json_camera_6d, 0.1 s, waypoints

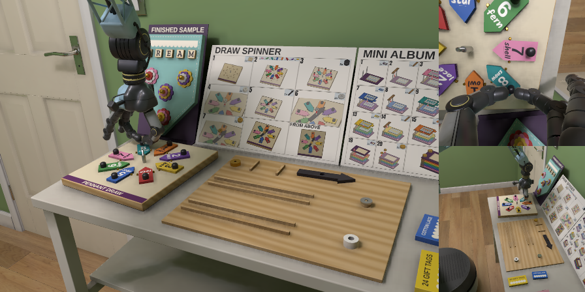R -220 -14 1202, 3 90 44, -83 -22 51, 8, tips 0 -18 158, 30 110 167, 0 13 160, -30 111 167. Camera 495, -8 -91 -40
{"arm": {"position": [-0.220, -0.014, 1.202], "rotation": [-0.553, 0.383, -0.740, -0.832, -0.225, 0.507], "gripper": 0.008, "thumb": [0.000, -0.018, 0.158], "index": [0.030, 0.110, 0.167], "middle": [0.000, 0.013, 0.160], "ring": [-0.030, 0.111, 0.167]}}

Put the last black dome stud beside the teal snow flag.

{"arm": {"position": [-0.221, -0.021, 1.199], "rotation": [-0.553, 0.380, -0.742, -0.833, -0.224, 0.506], "gripper": 0.010, "thumb": [0.000, -0.019, 0.158], "index": [0.030, 0.111, 0.167], "middle": [0.000, 0.014, 0.160], "ring": [-0.030, 0.111, 0.167]}}
